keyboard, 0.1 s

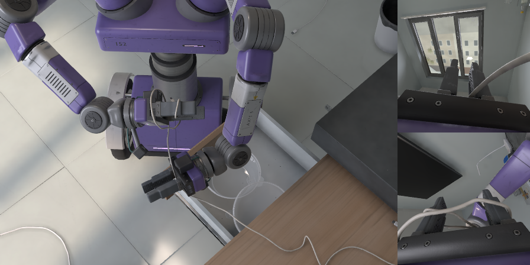R -35 978 610, 98 -20 -9, 22 89 40, 66. L -145 1149 496, -88 0 -47, 45 -27 -85, 22. Camera 1410, -2 87 49, 100 3 0

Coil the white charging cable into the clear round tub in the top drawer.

-
